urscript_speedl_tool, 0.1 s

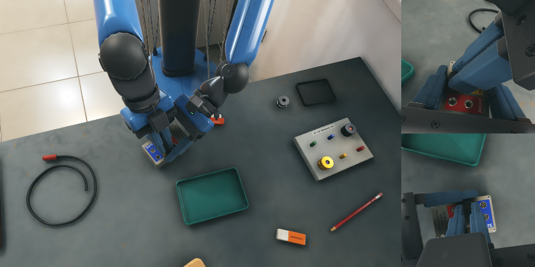R -33 565 220, 27 90 -33, -77 0 -64, 11. L -39 585 223, -67 49 -56, -64 0 77, 60. Camera 1445, 8 91 40, 100 -9 0

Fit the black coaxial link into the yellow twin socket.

speedl(in_tool([-0.007, 0.000, 0.013, 0.00, 0.00, 0.00]), a=5) # right
rq_move(255) # right
speedl(in_tool([0.000, 0.000, 0.000, 0.00, 0.00, 0.00]), a=5) # left
rq_move(120) # left
